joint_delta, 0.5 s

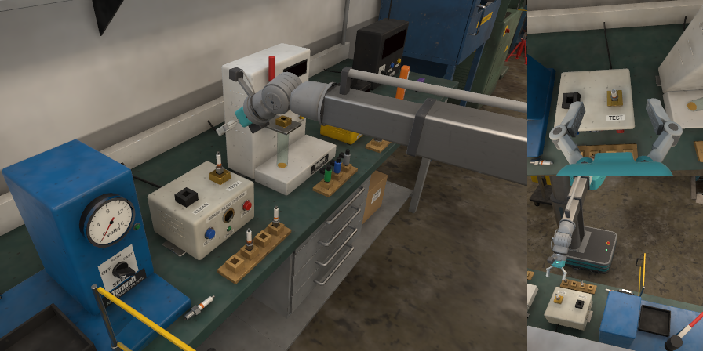R joints 85 171 147 -7 -39 9, 125 -946 301, -1 -78 -63, -100 1 0, 70. Torso joints 784. Camera 742 -359 732, -65 -51 -56, -62 79 0

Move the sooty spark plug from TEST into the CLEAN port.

R500499499498508502500 T443
